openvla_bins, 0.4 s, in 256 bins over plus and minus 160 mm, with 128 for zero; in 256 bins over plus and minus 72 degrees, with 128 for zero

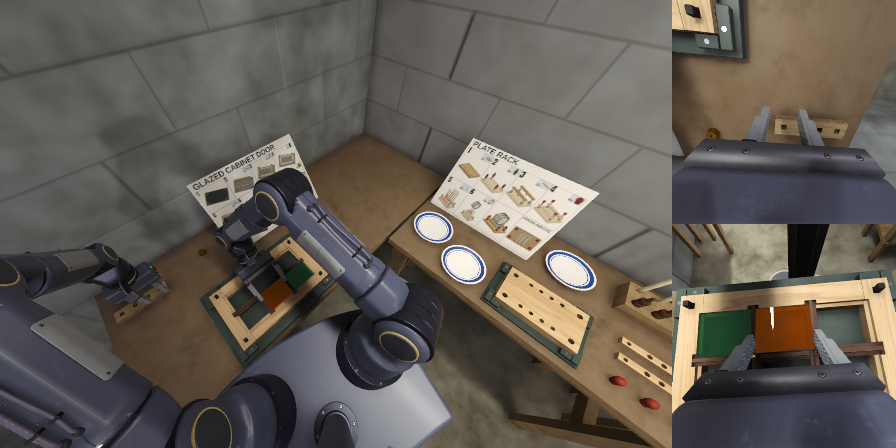R -214 211 749, 43 81 40, -71 57 -41, 84. L -563 217 697, 0 58 81, -71 57 -41, 39. Base. Camera 767, 0 -58 -81

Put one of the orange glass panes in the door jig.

128 128 128 128 127 129 230 128 128 128 128 128 128 93 128 128 128
